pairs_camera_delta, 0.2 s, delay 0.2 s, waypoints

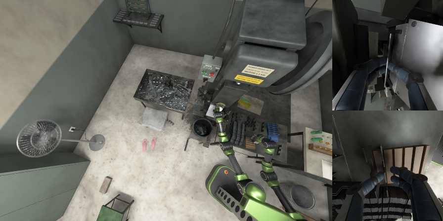R 1002 337 1290, -1 34 94, -19 92 -34, 12, tips 0 -16 145, 12 14 146, -12 13 146. L 654 -73 1416, 34 -74 58, -3 61 79, 0, tips 0 6 145, 12 -6 146, -12 -7 146. Base. Camera 2167, -9 -33 -94

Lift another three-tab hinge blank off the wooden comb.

R: position x=+0 y=+0 z=+0 rotation rx=-0.4 ry=-0.6 rz=+0.1 grip=-1 thumb thumb_x=+0 thumb_y=+1 thumb_z=+0 index index_x=+0 index_y=+0 index_z=+1 middle middle_x=+0 middle_y=+0 middle_z=+0 | L: position x=+0 y=+0 z=+1 rotation rx=+0.1 ry=+0.3 rz=+0.0 thumb thumb_x=+0 thumb_y=-25 thumb_z=-14 index index_x=+0 index_y=+24 index_z=-14 middle middle_x=+0 middle_y=+22 middle_z=-13 | base forward=+0 left=-1 turn_left=+0.0
